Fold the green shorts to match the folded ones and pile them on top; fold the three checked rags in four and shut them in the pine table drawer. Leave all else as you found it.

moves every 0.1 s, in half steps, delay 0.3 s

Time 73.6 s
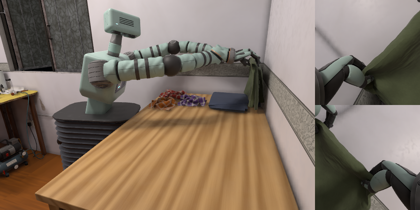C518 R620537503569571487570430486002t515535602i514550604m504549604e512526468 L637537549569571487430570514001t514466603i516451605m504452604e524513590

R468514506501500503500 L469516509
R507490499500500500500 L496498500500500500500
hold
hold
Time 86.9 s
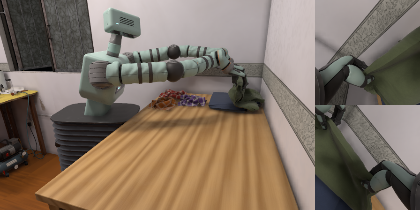C518 R605566507514599498598486486002t515535602i514550604m504549604e514532468 L622566553514599498402514515001t515466603i519452605m503453604e523520583

hold
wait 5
L494496499 B496500501
B485499504
B470497509
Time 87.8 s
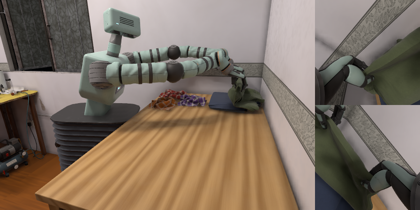C518 R605567508512599498598488486002t515535602i514550604m504549604e514533468 L622567554512599498402512514001t515466603i519452605m503453604e523520584

R483486498500500500500 B459496512
L478484500501500498500 B458496512
R487494498 L485492499 B467497509
B482498505
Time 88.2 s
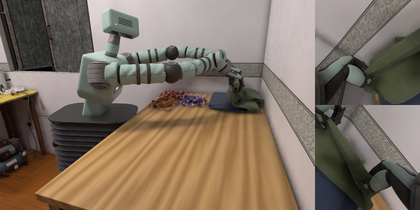C518 R600569510512599498598488487002t515535602i514550604m504549603e508533469 L616569556511599498402511513001t515466603i519452605m503453604e516520586

hold
R513510497 L513512497
L503498499
hold
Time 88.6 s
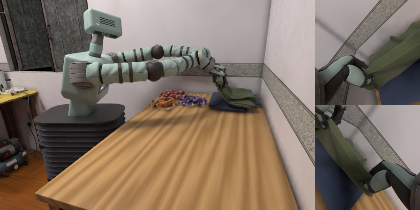C518 R582566515513599498599487490002t515535602i514550604m504549603e495533473 L597565562513599499401513510001t515466603i519452605m503453604e500520587

hold
hold
hold
hold
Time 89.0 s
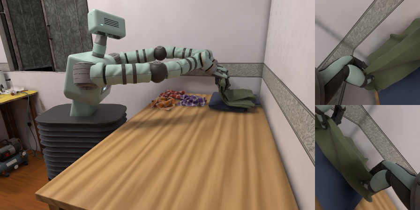C518 R585568515511599498599488490002t515535602i514550604m504549603e496533473 L600568562512599499401512510001t515466603i519452605m503453604e500520588

hold
hold
hold
hold
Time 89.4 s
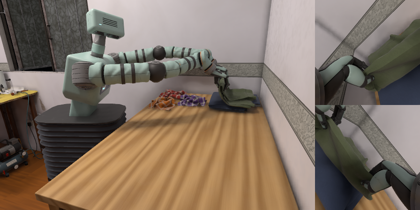C518 R584568515512599498599488490002t515535602i514550604m504549603e495533473 L599568562512599499401512510001t515466603i519452605m503453604e500520587

hold
R494504499499502497500 L491502500
R489508499500502496500 L488508501501500498500
R484516501499502493500 L488514501500502496500
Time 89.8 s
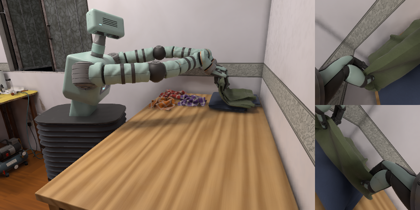C518 R584567515512599498599488490002t515535602i514550604m504549603e495533473 L599567562512599499401512510001t515466603i519452605m503453604e500520588

R484520501498504490500 L488518501
R483524503499504488500 L487522503499502497500
R485524504499504488500 L487522503500502496500
R485524504498504490500 L487522503500502496500
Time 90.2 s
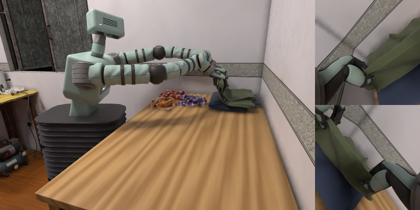C518 R583570515515599498598485489002t515535602i514550604m504549603e496535470 L598570562514599499402514511001t515466603i519452605m503453604e499520590

R485522504498504490500 L487520503500502496500
R486522502500504491500 L488518501499502497500
R488518501500504491500 L488518501499502497500
R491514500499504493500 L491514500499502497500
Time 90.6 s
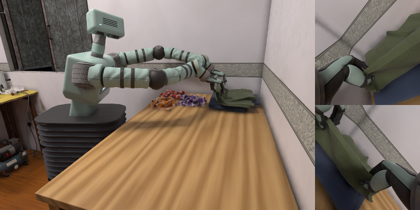C518 R580576516523597496596476486002t515535602i514550604m504549604e496540466 L597575563516599498402516512001t515466603i519452605m503453604e499520594

R493508501 L493508501
hold
R496500498
hold
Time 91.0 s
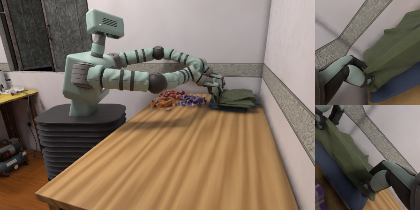C518 R579580517530595495594470483002t515535602i514550604m504549604e495544465 L595579563519598497403519514001t515466603i519452605m503453604e498521596

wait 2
R496498498 L496500500i497519491
R496498500i503482493 L493500501501500503500t500480491i498514494m501505497
R494498499501500503500t500518492i503486495m500495498 Lt498494498i498505498m501500500
R494498499502500505500t499502499i503495499m500501500 L493498501501500503500t497505501i498498500m501496501
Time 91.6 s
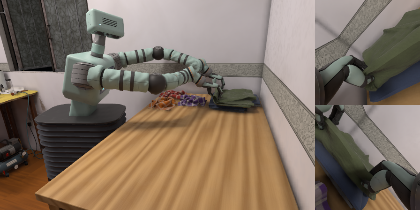C518 R578581517530595494594470483002t515535602i514550604m504549604e495545465 L595580563519598497403519514001t515466603i519452605m503453604e498521596

R494498499t498492502i503503501m500504502 L491498500500500504500t497509501i498494500m500494501
R493496501501500503500t497491502i502503501 L491496500500500504500t497507501i499496500m500496500
R493496501500500504500t497488501i502507501m500507501 L492496503501500503500t498510500i500492500m500492500
R493496501t498492500i502504500m500503500 L492496503501500503500t499507500i500496500m500495500
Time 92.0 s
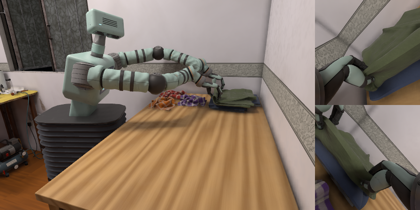C518 R577581517528596495594472483005t515533603i516550605m504550604e495545465 L594580563516599498402517514006t514469604i518450605m504450605e498521597

R493496501501500503500t499492500i500506500m500506500 L491496500501500503500t500508500i500495500m500491500
R492496498501500503500t500499500i500501500m500501500 L491496500501500503500t501502500
R492496498500500504500t500496500i499505500m500506500 L491496500502500505500t501503500i500495500m500491500
R493496501t500499500i500502500m500502500 L491496500m500497500
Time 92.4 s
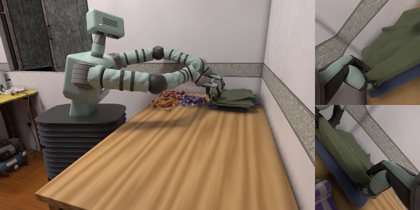C518 R576581518525597495595474483022t512521604i518556605m504556605e495545465 L593580564514599498402514514023t512479604i517444605m503443605e498521597

R493496501501500503500t500495500i500506500m500506500 L491496500501500503500t500504500i500495500m500498500
R493496501503500504500t500499500i500502500m500502500 L491496500501500503500
R493496501503500504500t501494500i500506500m500506500 L492496498501500503500t500505500i500495500m500497500
R493496501500500504500t501498500i500502500m500502500 L491496500500500504500t500503500i500497500m500498500
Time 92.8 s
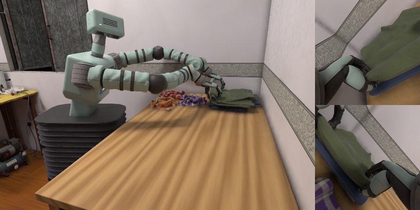C518 R575581518523597495596477483029t512518604i518560605m504560605e495544465 L592580564511599498402511514032t513482604i517439605m503436605e498521597

R491496500t500493500i500507500m500507500 L491496500t500506500i500495500m500495500
R491496500501500503500t500498500i500501500m500501500 L491496500501500503500t500503500i500498500m500498500
R494496499503500504500t500494500i500506500m500506500 L491496500501500503500t500506500i500494500m500495500
R494496499501500503500t500495500i500505500m500505500 L493496501501500503500
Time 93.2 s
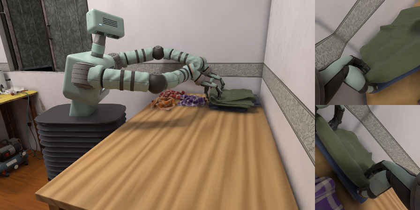C518 R574581519520598496596480483038t513514604i518564605m504565606e495544465 L591580565508600499401508514040t512487604i517434605m503434605e498521598

L494496499501500503500
hold
hold
hold
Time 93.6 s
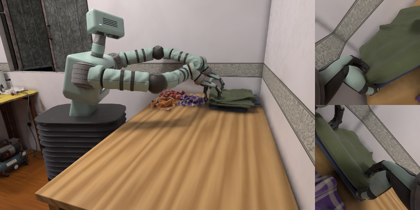C518 R573581519518598497597482482050t513508605i518570606m504571606e495544465 L590580565506600499401506514050t512492604i517429605m503429605e498521598

hold
hold
L494496499
R498498499 L494498499
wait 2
R496496498
hold
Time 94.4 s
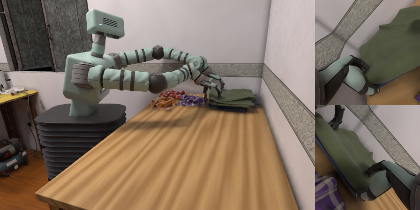C518 R573581519518598497597482482052t512507605i518572605m504572606e495544466 L590580565505600499401505514052t512493604i517428605m503429605e498520598

R496488498501500503500 L495488497
R497472496502500505500 L495472497
R496454496501500507500e504470506 L494456495501500503500
R493440492502500510500 L492442489e501480485
R492434485502496510500 L491438487501502503500e500478482
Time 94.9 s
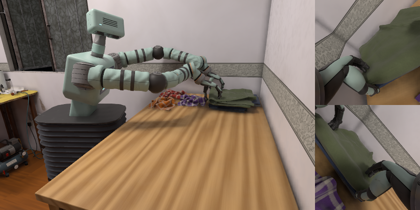C518 R574580519516599497597484482052t512507605i518572605m504572606e495544466 L590579565505600499401505514052t512493604i517428605m503429605e498520598

R489436481501492507500 L490438484501504503500e499484484
R482440478500488504500 L488444480499506502500e500486487
R477444470500486504500 L485448477499506502500
R472446466501486507500 L484450474502506501500
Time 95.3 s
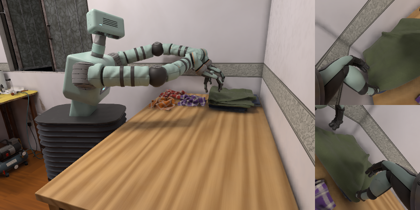C518 R573567517510600498598490484052t512507605i518572605m504572606e496536465 L589567563503600500401503515052t512493604i517428605m503429605e497515597

R465448462501488507500 L481452470502506501500
R459450457500488504500 L480454465501506503500
R455454451500488504500 L479458462499506502500
R454460450501488507500 L478464464500506500500
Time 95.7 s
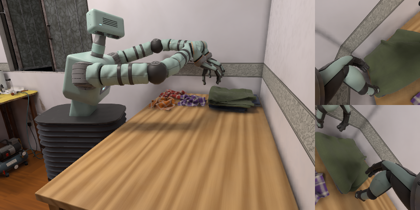C518 R567555511506600499600494495052t512507605i518572605m504572606e496532456 L587557558502600500402502520052t512493604i517428605m503429605e496509596

R455468452501488507500 L478470464502506501500
R462476461500492504500 L480478470
R471484470498494504500 L485486477499502502500
R480488481 L490490488
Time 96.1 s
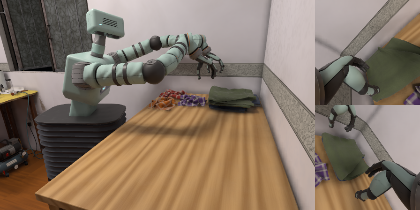C518 R558546500502600500600498504052t512507605i518572605m504572606e494529443 L583548550501600500403501525052t512493604i517428605m503429605e495505594

L495494497
hold
hold
L496498500
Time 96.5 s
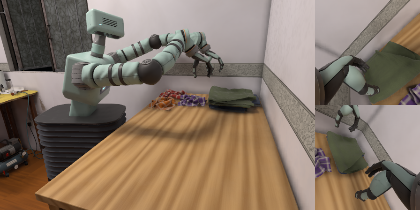C518 R553543494501600500600499508052t512507605i518572605m504572606e491527434 L580546545500600500403500526052t512493604i517428605m503429605e495503592

hold
R497496501
hold
hold
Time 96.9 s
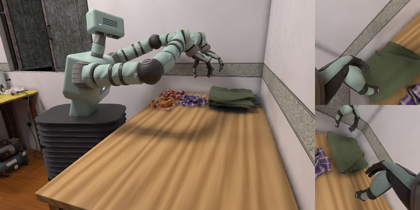C518 R553544495500600500600500508052t512507605i518572605m504572606e491527434 L580546545500600500403500526052t512493604i517428605m503429605e494503592

hold
B494500498
B485501494
B475502489
B465503485
B456504481
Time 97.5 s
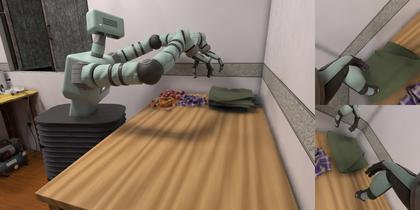C518 R552544494500600500600500507052t512507605i518572605m504572606e490527434 L580547545499600500404499526052t512493604i517428605m503429605e494503591

B449505478
B443505475
B439505473
B436506472
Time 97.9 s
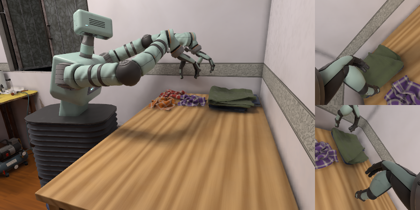C518 R532543488501600500600499502052t512507605i518572605m504572606e471527432 L563546537500600500405500531052t512493604i517428605m503429605e482502590

B434506471
B435506472
B437506473
B441506474
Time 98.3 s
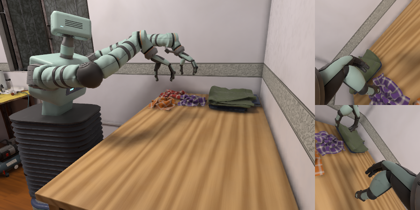C518 R502544481500600500600500494052t512507605i518572605m504572606e437527430 L536546527500600500408500539052t512493604i517428605m503429605e461503586

B447505476
B453504479
B461503483
B471502488
